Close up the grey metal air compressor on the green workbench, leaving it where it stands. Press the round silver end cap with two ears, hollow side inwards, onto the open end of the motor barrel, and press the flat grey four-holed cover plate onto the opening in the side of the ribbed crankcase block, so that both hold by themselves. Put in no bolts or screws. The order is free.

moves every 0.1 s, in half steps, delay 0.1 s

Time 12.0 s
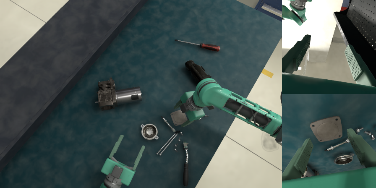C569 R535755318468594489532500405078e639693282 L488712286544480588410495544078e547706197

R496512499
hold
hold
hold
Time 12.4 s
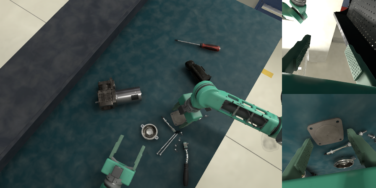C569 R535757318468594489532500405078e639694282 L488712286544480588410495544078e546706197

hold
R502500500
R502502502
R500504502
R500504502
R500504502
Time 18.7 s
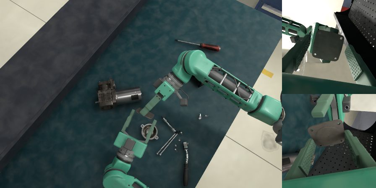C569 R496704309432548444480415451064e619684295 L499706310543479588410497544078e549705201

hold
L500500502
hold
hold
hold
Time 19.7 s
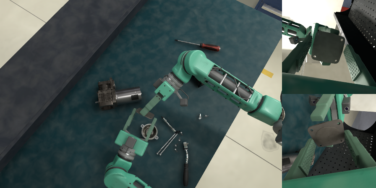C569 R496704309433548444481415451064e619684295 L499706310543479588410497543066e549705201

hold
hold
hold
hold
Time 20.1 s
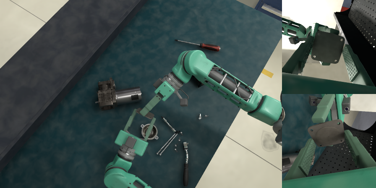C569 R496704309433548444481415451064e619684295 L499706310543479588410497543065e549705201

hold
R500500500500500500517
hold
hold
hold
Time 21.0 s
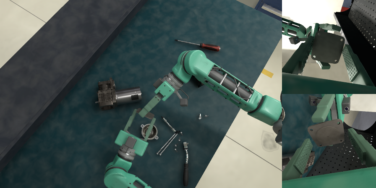C569 R496704309433548444481415451081e619684295 L500706310543479588410497544064e549705201

R505496505 L497502497
R511492513e503510503 L490510492e498498500
R516490522504500501500e503514505 L478522489496496501500e496496501
R511492531510500500500 L465534490489490502500e497498497
R494504538522500501500e497496505 L451542501483482502500e497502497
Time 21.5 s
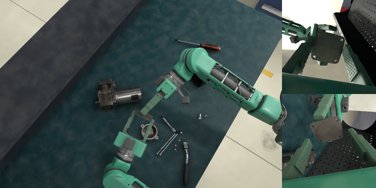C569 R499703312432549445481416449081e619686295 L497709309542481589409497542064e548705201

R464524543536500502500 L437554515477476501500
R443542544545498502460 L427560523473470502500
R430548546549498501460 L422562526470468504500
R428550545553500502460 L422562528470468504500
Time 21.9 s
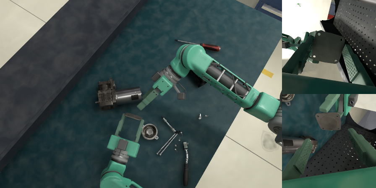C569 R491708321432560458482431429081e612685298 L483720312526497597403501526064e546705202

R426550545553500502500 L424564528469468503500
R426550547553500502460 L422564526469466503500
R426548547552502504460 L423564524469466503500
R428546547552502504466 L430562521473470502500
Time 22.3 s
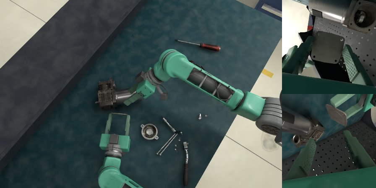C569 R476718330432571482483461409053e602685300 L468733317504518598400502503064e543703204

R430548546552500504500 L440562519475474503500
R436540539545500502500 L455556517481480502500
R448536529533500501500 L474546515489488502500
R461526520522502503500 L490540510
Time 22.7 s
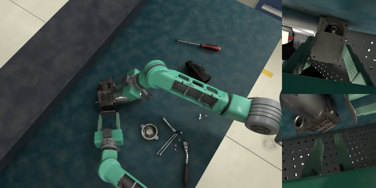C569 R462727339431572505484492402023e593685300 L456745321488533594401500487064e539702209

R475522513512502501500 L497528505498498500500
R485514505506500499500 L498516502
R493504503502500500500
R500504500 L500502500
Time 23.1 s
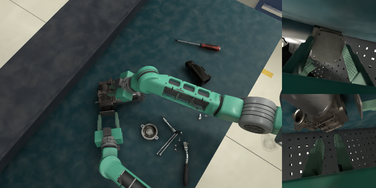C569 R457731341430571511484500401023e590684301 L455750322486534593401500485064e538702210

hold
R500500500
R498500500
R494504501 L500500502
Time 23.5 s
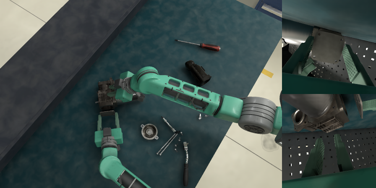C569 R458731341430571511484500401023e590684301 L456750322486534593401500485064e538702210

R488510499 L499504504500498500500
R480516499
R474522498 L499502504
R472526498 L500502502
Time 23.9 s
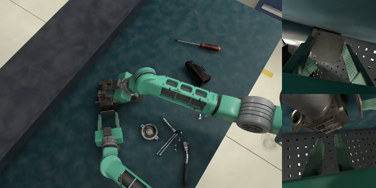C569 R454733341430571511484500401023e586682301 L455751322485534593401500484064e538702210

R474528496 L500504502498498500500
R480530498502502500500 L500504502
R486530497 L499502504
R490524498
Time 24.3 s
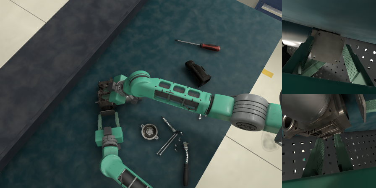C569 R450739340430571512483500401023e582681302 L455751323485535592401500484064e538702210

R496522499 L500500502
R498528500 L500500502500498500500
R500530500 L498500502
R502532500
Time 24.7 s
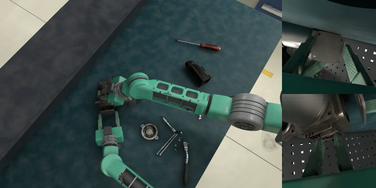C569 R448740340429570512483500401023e581680302 L455752323484535592401500483064e538702210

hold
hold
hold
hold
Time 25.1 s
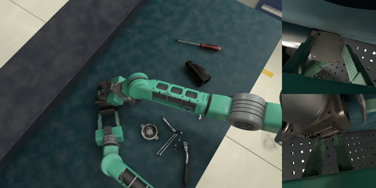C569 R448740341429569512483500401023e581680302 L455752323484535592402500483064e538702211

L501502506
L499502514
L498500518
L496500516
L497502512
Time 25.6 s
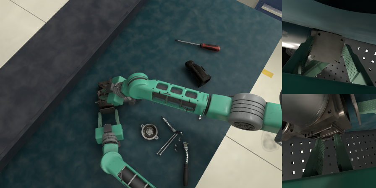C569 R448740341429569512483500401023e581680302 L455752326484535592401500483064e536701213

L498502510
L499500506
L501500504
L501500504
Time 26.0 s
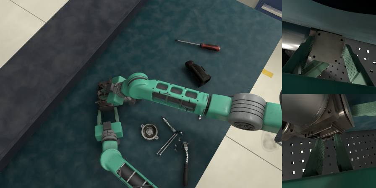C569 R448740341429569512483500401023e581680302 L454752328484535592401500483064e535700214

L501500506
L500500508
L500500510
L499500512
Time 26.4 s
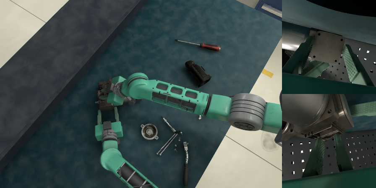C569 R448740341429569513483500401023e581680302 L454752329484535592402500483064e535700214

L499500512
hold
hold
L500500508
R507528497 L501500504500502500515
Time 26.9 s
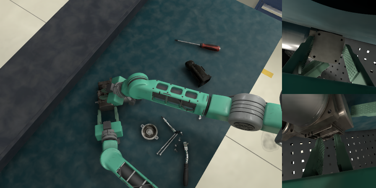C569 R448740341429569513483500401023e581680302 L454752329484535592402500483064e535700214

R511506496 L502500502
R516482493497500495540 L502500500
R525462491493500496540 L504492491
R528450494488502497540 L506486473498502502519
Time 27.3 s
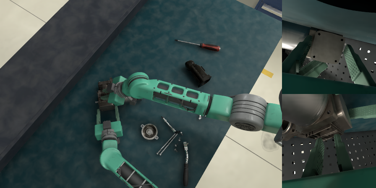C569 R450736340430571511483498402023e583681302 L455751329484535592401500483080e535700214

R531464491476504497540 L511476461497504503500
R531476489464506496540 L517472459496508507500
R531482489456508496540 L526470467494518517500
R531484489452510495540 L532472476490528526500
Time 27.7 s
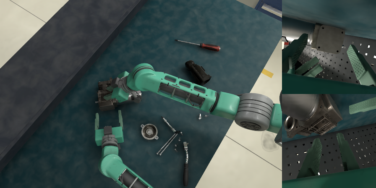C569 R457730337432573498478477405043e587680303 L458746321488537592401494490090e540702208

R530484486450508493540 L537476482489536532500
R530482486450508493538 L538480484486538534500
R529480488450508495500 L540484485486538536500
R531484489452508495500 L540484486486538536500
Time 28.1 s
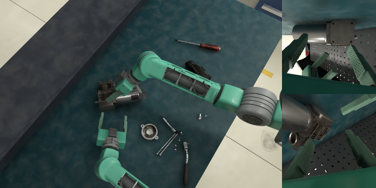C569 R463726335434572476471447420079e589677307 L466741317501544590406470516090e542701206

R531482489452508495500 L542486485486538534500
R529480488450510495500 L540486485486538534500
R527478488450510495500 L538488484486538534500
R529480488452508493500 L536490484486538534500
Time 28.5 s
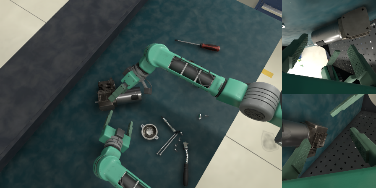C569 R469722332434562457464424446090e592676311 L474738314512555583424452543090e543701206

R529478488452508495500 L536490484486538536500
R529476490452508495500 L536490484486536536500
R529478490450508495500 L537496482486536534500
R529478490452508495500 L537498482484538533500
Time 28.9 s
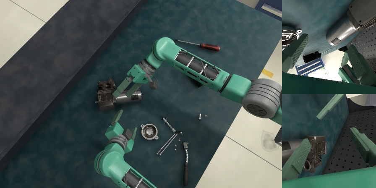C569 R475717330433547442458412477090e594676313 L482737310518566573452441565090e545700206

R528476492452508495500 L535496481484538535500
R528474494452508495500 L533498481486538534500
R528474494450508495500 L533502481486538534500
R528476494452510495500 L533504483486538534500
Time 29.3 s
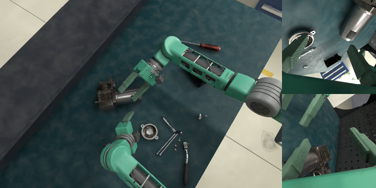C569 R481712329431528434454412511090e598677314 L489736306518578560487441580090e547700206

R528476494452508495500 L531502482486536536500
R528476496452508495500 L531506480486536534500
R527474498450508495500 L531506480486536534500
R527474498452510495500 L529508482484536533500
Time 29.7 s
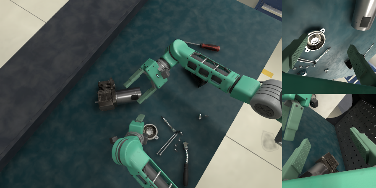C569 R486707328427507432453423543090e603679312 L495737302511587548522450584090e552701204

R527476498452510495500 L529508482486538536500
R527476500452508495500 L528510484486538534500
R527476500452508495500 L529512482486536534500
R524476501454508496500 L528510484486536536500
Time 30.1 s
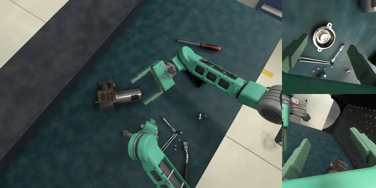C569 R492702328422488438454444569090e609682308 L501739299500593538554468578090e557702202

R522480501460508497500 L529510482486536536500
R518484500468506497500 L526510483487536532500
R514488501476504499500 L521510488488530528500
R508492500484502498500 L516508491491524523500
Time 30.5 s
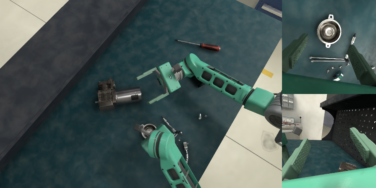C569 R496698328419476446456464582090e615683303 L506741296487594530577491563090e562704198

R504496501492502500500 L509504496495514513500
hold
hold
L500498500500500500500
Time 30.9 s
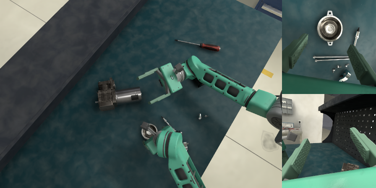C569 R496698328419474448457467584090e615683302 L507742295483594529581497558090e563705196

L500500500
R500498500 L500498500
R500490500e500488500 L500490500e500488500
R500482500e500482500 L500482500e500482500
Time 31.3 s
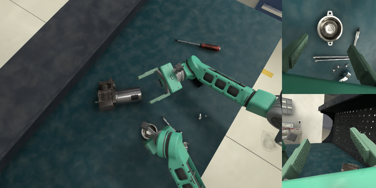C569 R496697328419474448457467584090e615682302 L507741295483594529581497558090e563704196

R500486500e500484500 L500486500e500484500
hold
L500500500
hold
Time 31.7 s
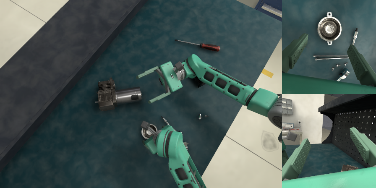C569 R497695328419474448457466584090e615681303 L507739295483594529581497558090e563702196

hold
L494514507
L490532516500502502500
L484552525497502503500
L481560529499504504500
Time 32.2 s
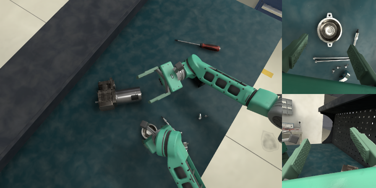C569 R496695328419474448457466584090e615681302 L506743297482594529582498558090e562703198

L482558525
L486550517500502502500
L491536512
L496524509
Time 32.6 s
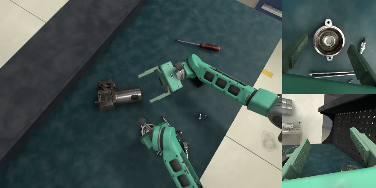C569 R496695328419474448457466584090e615681302 L503755302481594528583500556090e560704202

L497512503
hold
hold
L500498500500500500468
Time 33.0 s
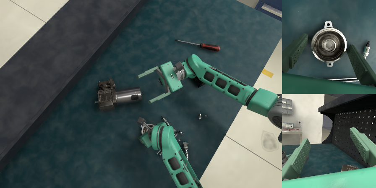C569 R496695328419474448457466584090e615681303 L502757302481594528583500556090e560704202

hold
hold
hold
hold
hold
